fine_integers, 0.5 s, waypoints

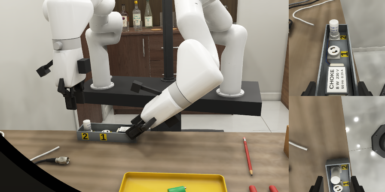R 690 -94 922, 1 0 -100, -100 -2 -1, 40. L 668 84 838, 10 -78 -62, -99 -12 0, 60. Camera 1359 349 1203, -89 -30 -34, -30 95 -5
69015,-9431,92174,-22370,21948,-60,3964,66810,8359,83832,17970,-15907,8801,5954

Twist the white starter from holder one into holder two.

68160,-9752,93774,-22473,21947,-13,3963,65818,20707,83737,18047,-15804,8740,3997
